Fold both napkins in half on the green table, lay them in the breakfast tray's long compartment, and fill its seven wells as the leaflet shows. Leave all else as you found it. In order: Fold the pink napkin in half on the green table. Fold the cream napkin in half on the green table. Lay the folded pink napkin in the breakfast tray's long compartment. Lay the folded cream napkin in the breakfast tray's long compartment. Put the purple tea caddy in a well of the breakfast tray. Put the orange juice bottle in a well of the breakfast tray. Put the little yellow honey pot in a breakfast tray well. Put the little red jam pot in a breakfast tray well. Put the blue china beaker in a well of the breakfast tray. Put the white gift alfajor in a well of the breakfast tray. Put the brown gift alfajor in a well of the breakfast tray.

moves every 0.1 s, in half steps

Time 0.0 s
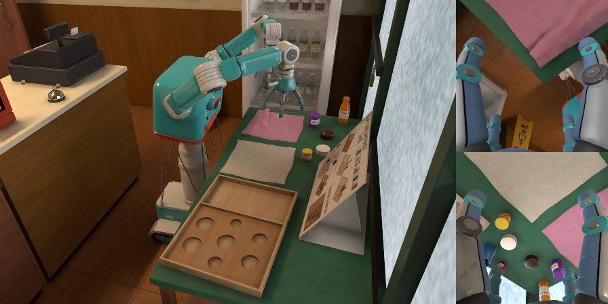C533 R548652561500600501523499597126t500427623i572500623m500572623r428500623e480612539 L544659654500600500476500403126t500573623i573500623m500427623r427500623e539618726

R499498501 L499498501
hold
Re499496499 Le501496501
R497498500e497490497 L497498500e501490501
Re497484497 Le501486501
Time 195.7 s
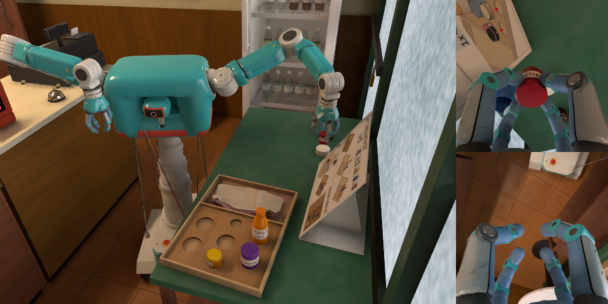C533 R380654528500600500584500446032t500478623i523500623m500523623r477500623e311589550 L583675540501600500400501494029t500521623i522500622m500479623r479500623e561607608

L410506439499492501500
L411506437500492500500
L414506435500492500500
L416506433499490501500
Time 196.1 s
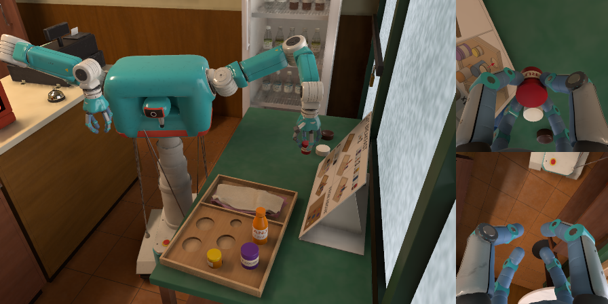C533 R380654528500600500584500446032t500478623i523500623m500523623r477500623e311589550 L564677526501600500401501488029t500521623i522500622m500479623r479500623e563612598

L417504432499490501500
L420504429499492501500
L422506425500492500500e497540411
L422506425500492500500
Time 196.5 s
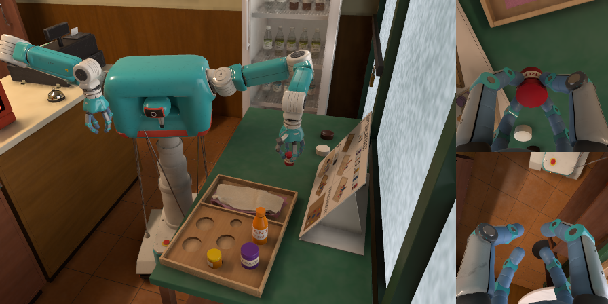C533 R380654528500600500584500446032t500478623i523500623m500523623r477500623e311589550 L547679510500600500402500482029t500521623i522500622m500479623r479500623e565621581

L423504424500492500500
L426506424499490501500
L428506420499492501500
L428506420499492499500
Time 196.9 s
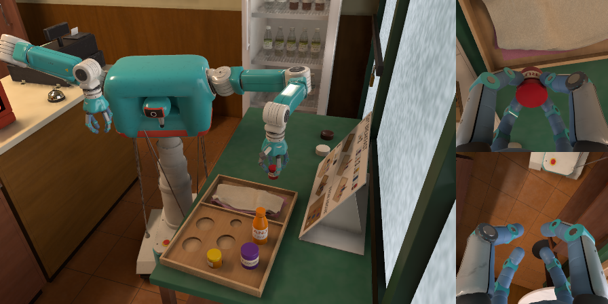C533 R380654528500600500584500446032t500478623i523500623m500523623r477500623e311589550 L532680495500600500403499476029t500521623i522500622m500479623r479500623e559628560

L429506419499492499500
L430504420500492500500
L430504420499492501500
L429506421499492501500
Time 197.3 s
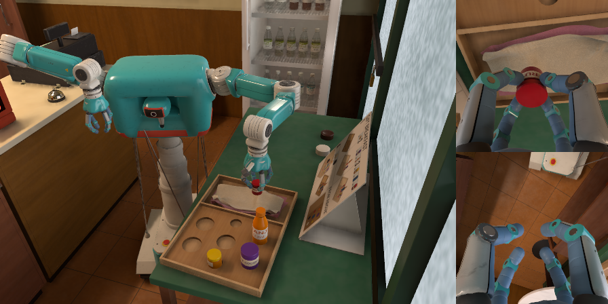C533 R380654528500600500584500446032t500478623i523500623m500523623r477500623e311589550 L515682475500600500405500470029t500521623i522500622m500479623r479500623e546634541

L429506421500492500500
L432510422499492499500
L446526438499492499500
L462540458497494500500
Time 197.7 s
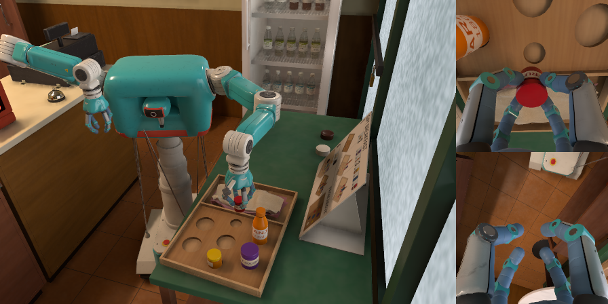C533 R380654528500600500584500446032t500478623i523500623m500523623r477500623e311589550 L501686459500600500407500464029t500521623i522500622m500479623r479500623e527637527

L481540479497496500500
L495528494
L501512501
hold
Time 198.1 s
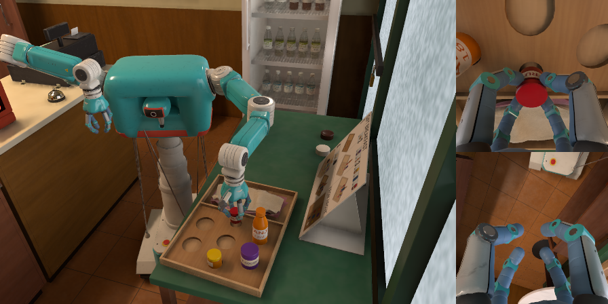C533 R380654528500600500584500446032t500478623i523500623m500523623r477500623e311589550 L499693456500600499407500462029t500521623i522500622m500479623r479500623e523640525

hold
hold
hold
hold
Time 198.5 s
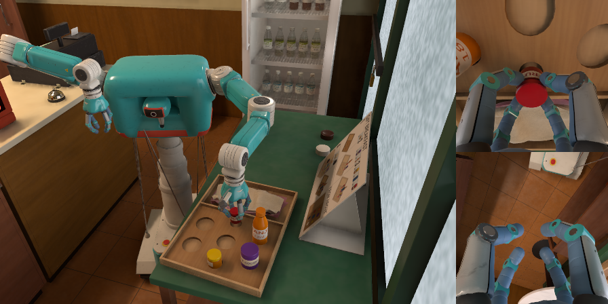C533 R380654528500600500584500446032t500478623i523500623m500523623r477500623e311589550 L499693456500600499407500463029t500521623i522500622m500479623r479500623e523640525

hold
hold
L500498503
L500502503
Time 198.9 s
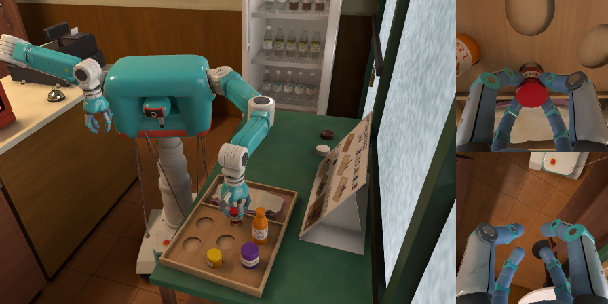C533 R380654528500600500584500446032t500478623i523500623m500523623r477500623e311589550 L499693456500600499407500463029t500521623i522500622m500479623r479500623e524640525

L503506503
L503506503
L501506501
L500508503
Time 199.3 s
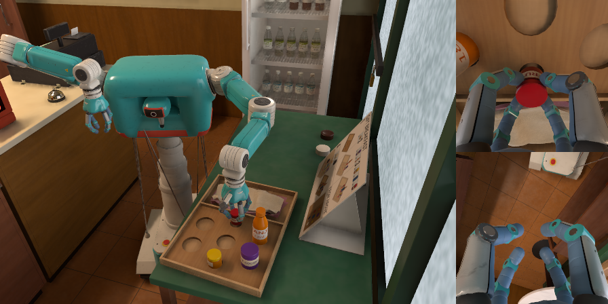C533 R380654528500600500584500446032t500478623i523500623m500523623r477500623e311589550 L499694456500600499407500463029t500521623i522500622m500479623r479500623e524641525

L500508503
L501506501
L500506500
L499508501
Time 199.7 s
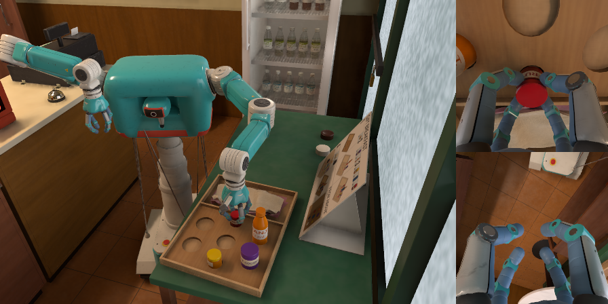C533 R380654528500600500584500446032t500478623i523500623m500523623r477500623e311589550 L499697456500600499407500462029t500521623i522500622m500479623r479500623e524642525

L499508501
L500506503
L500506503
L500508503
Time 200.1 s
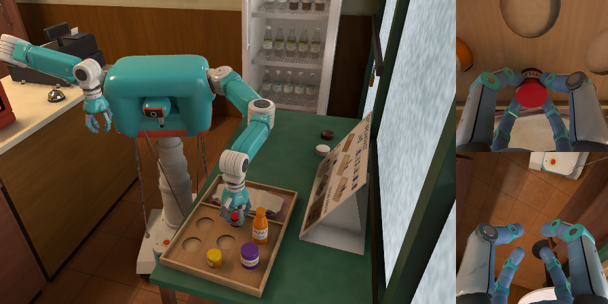C533 R380654528500600500584500446032t500478623i523500623m500523623r477500623e311589550 L499698456500600499407500462029t500521622i522500622m500479623r480500623e524643525

L501496501
hold
hold
hold
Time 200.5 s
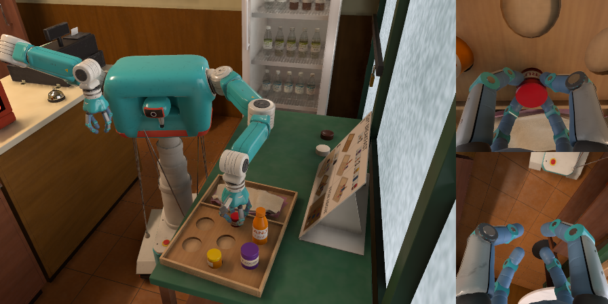C533 R380654528500600500584500446032t500478623i523500623m500523623r477500623e311589550 L499698456500600499407500463029t500521622i522500622m500479623r480500623e524643525

hold
Li482501492m499520490r519501491
Lt500491496i487501495m499514494r514501494
Lt500497499i496500499m500504499r504500499
Lt500501500i501500500m500499500r499500500
Lt500502500i502500500m500498500r498500500
Lt500503500i503500500m500497500r497500500
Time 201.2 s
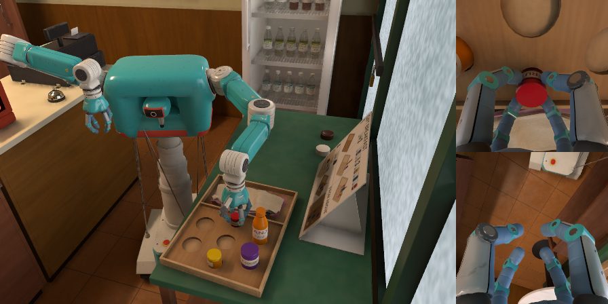C533 R380654528500600500584500446032t500478623i523500623m500523623r477500623e311589550 L499698456500600499407500463034t500524623i524500623m500476623r477500623e524643525

hold
Lt500501500
Lt500501500m500498500r498500500
Lt500504500i504500500m500495500r494500500
L500494503t500505500
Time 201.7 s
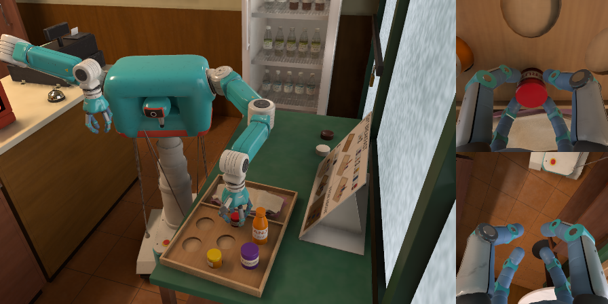C533 R380654528500600500584500446032t500478623i523500623m500523623r477500623e311589550 L499698456500600499407500463042t500528623i528500623m500472623r473500623e524643525

L500488503
L499478501
L500470503501498501500t500505500i505500500m500495500r495500500
L508454509503498500500t500513500i513500500m500487500r487500500
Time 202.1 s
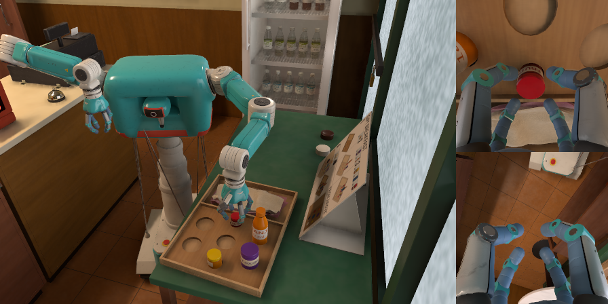C533 R380654528500600500584500446032t500478623i523500623m500523623r477500623e311589550 L499694457500600500408500462051t500533623i532500623m500468624r468500623e524641525

L519446521501494499500t500513500i514500500m500486500r487500500
L539456546500482500500
L557476569500474500500
L571490581500470500500
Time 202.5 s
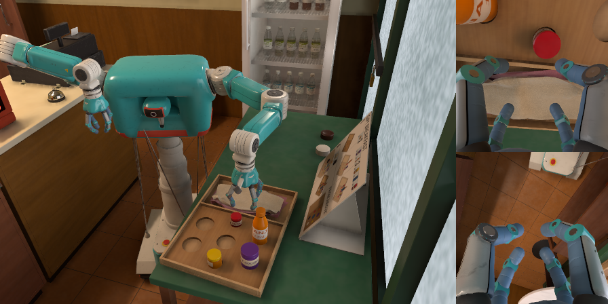C533 R380654528500600500584500446032t500478623i523500623m500523623r477500623e311589550 L509687467500600500414500449074t500544623i544500623m500456624r457500623e535637532

L571494581500470500500
L568492581500470500500r499500500
L568492581500470500500
L571492581501470501500
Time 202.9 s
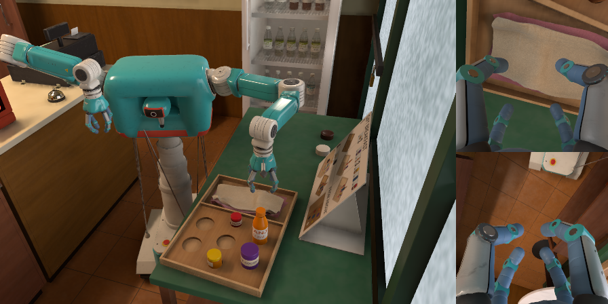C533 R380654528500600500584500446032t500478623i523500623m500523623r477500623e311589550 L524686485500600500428500431075t500544623i544500623m500456623r456500623e553634549

L571494581503470500500
L568492581501470499500
L568492581500470500500
L570492580500470500500
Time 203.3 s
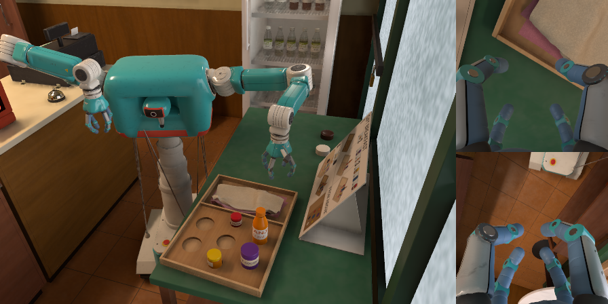C533 R380654528500600500584500446032t500478623i523500623m500523623r477500623e311589550 L539685502500600500445500416075t500544623i544500623m500456623r456500623e563628568

L570494580500470500500
L568494581500470500500
L568492581500472500500
L570492580500472500500
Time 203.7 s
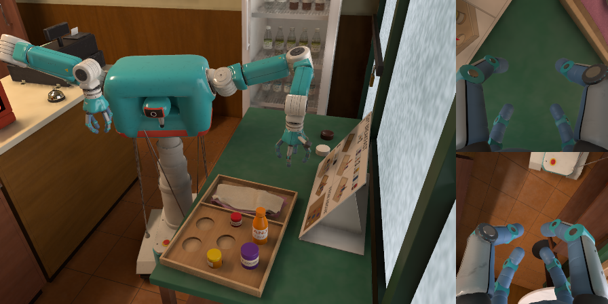C533 R380654528500600500584500446032t500478623i523500623m500523623r477500623e311589550 L554684520500600500465500406075t500544623i544500623m500456623r456500623e565618588

L570492580501470499500
L568492581501470499500
L568494581500470500500
L570494580500470500500e480468561
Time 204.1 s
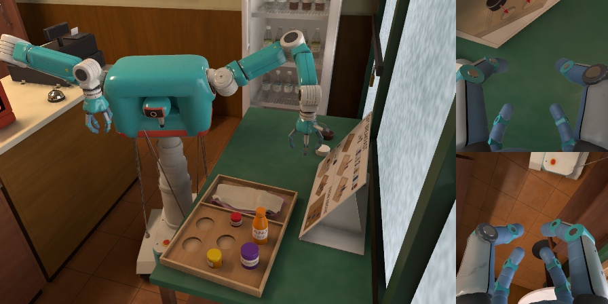C533 R380654528500600500584500446032t500478623i523500623m500523623r477500623e311589550 L567683535500600500484500401075t500544623i544500623m500456623r456500623e561607604

L570492580500470500500
L570492577500470500500
L573494574501468501500
L578494559500468500500
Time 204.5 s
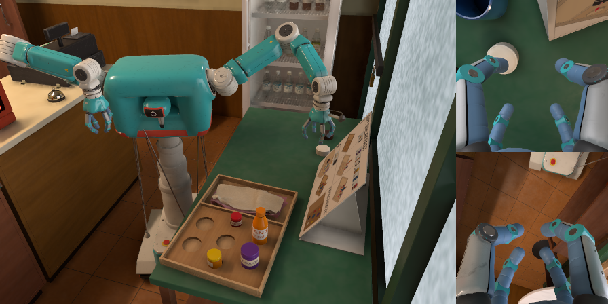C533 R380654528500600500584500446032t500478623i523500623m500523623r477500623e311588550 L584682553500600500510500401075t500544623i544500623m500456623r456500623e557602614

L584494540501468499500
L591494512501470499500
L593496489500472500500
L581498470500478500500
